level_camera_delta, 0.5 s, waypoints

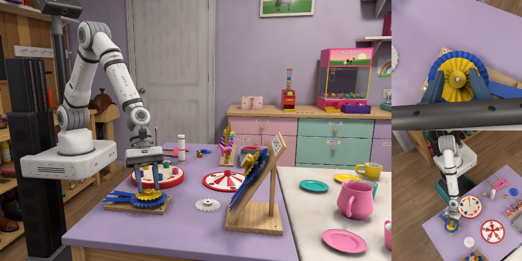R -145 354 808, 19 83 -52, -94 0 -34, 39. Camera 415, 0 22 98, 100 1 0

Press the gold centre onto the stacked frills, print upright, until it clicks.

R497463504500498500516
